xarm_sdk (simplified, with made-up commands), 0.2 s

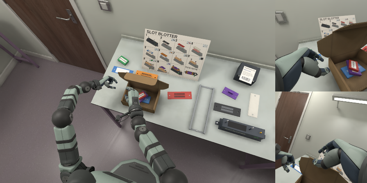R 530 86 328, 42 63 -65, 82 4 57, 14, tips 12 20 105, 13 58 106, 5 36 63, -8 34 56. L 623 234 148, 7 -69 -72, -99 -10 -1, 15, tips 13 -20 105, 13 -59 105, 6 -37 62, -8 -34 55. Base. Camera 219 -181 1184, 35 23 -91, 33 -94 -11
right.set_servo_cartesian([529.6, 86.5, 327.8, 139.0, -30.2, 116.2])
right.set_gripper_position(152)
right.move_thumb(12.5, 20.5, 104.5)
right.move_index(12.6, 58.5, 105.6)
right.move_middle(5.5, 36.5, 62.6)
right.move_ring(-8.2, 33.8, 55.6)
left.set_servo_cartesian([622.9, 234.5, 147.7, -179.4, -44.1, -84.7])
left.set_gripper_position(157)
left.move_thumb(12.6, -20.2, 104.7)
left.move_index(12.6, -58.8, 105.4)
left.move_middle(5.5, -36.6, 62.2)
left.move_ring(-8.5, -34.1, 55.3)
base.move(0.0, 0.0, 0.0)

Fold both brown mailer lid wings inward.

right.set_servo_cartesian([548.3, 82.6, 376.9, 135.2, -34.0, 118.7])
right.move_thumb(12.5, 20.1, 104.6)
right.move_index(12.8, 58.0, 105.4)
right.move_middle(5.4, 36.5, 63.0)
right.move_ring(-8.2, 33.8, 56.0)
left.set_servo_cartesian([651.7, 252.9, 180.5, -180.1, -49.2, -79.2])
left.set_gripper_position(158)
left.move_thumb(12.7, -20.2, 104.8)
left.move_index(12.6, -58.7, 105.4)
left.move_middle(5.5, -36.5, 61.6)
left.move_ring(-8.5, -34.1, 55.4)
base.move(-0.1, 0.0, 0.0)
